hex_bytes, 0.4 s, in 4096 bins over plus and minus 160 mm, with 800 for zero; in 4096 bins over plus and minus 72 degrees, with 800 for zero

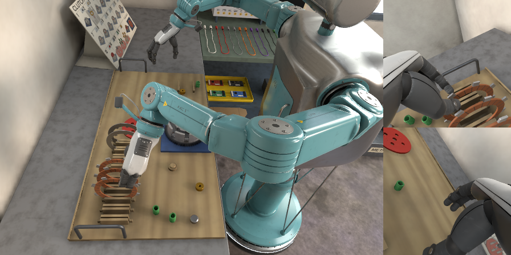R -65 581 945, 0 100 0, -89 0 -46, 79, tips 15 0 124, 24 94 125, 6 94 125. L -126 573 364, -39 92 -1, -4 -1 100, 4, tips 15 -33 124, 16 -61 125, 6 -44 74. Base. Camera 1552, 6 72 69, 100 -8 0

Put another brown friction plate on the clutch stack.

8008008008008008002DD8008008008008008008008008007FE7FE842800800800F56800800800800800800800800800800800800
